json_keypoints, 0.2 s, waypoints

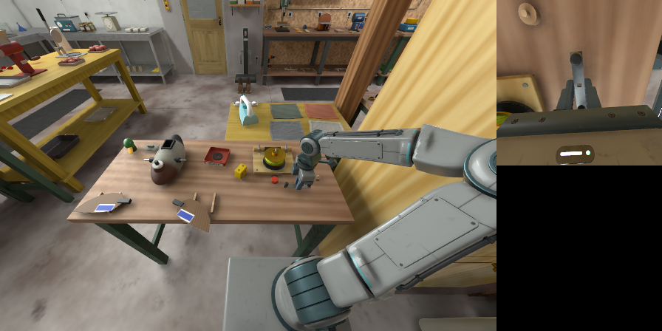R 435 -56 41, 1 1 -100, -100 0 -1, 17. Camera 18 151 601, 68 0 -73, 1 -100 0
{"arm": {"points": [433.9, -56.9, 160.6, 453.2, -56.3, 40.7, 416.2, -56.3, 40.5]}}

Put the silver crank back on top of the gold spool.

{"arm": {"points": [435.6, -57.5, 205.9, 446.6, -56.5, 86.0, 426.1, -56.4, 85.9]}}
